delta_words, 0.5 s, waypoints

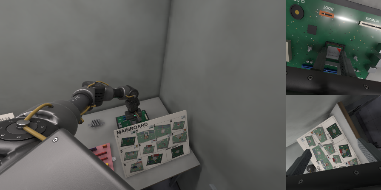R 262 645 74, -6 51 86, -16 84 -51, 110. L -66 791 540, 1 100 0, -95 1 -32, 30. Base. Head 34 43. Camera 1625, 0 69 73, 100 0 0

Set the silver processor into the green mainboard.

R right 0 tipaway 0 L left 1 up 11 tipaway 0 open 15 B500500500 E498500
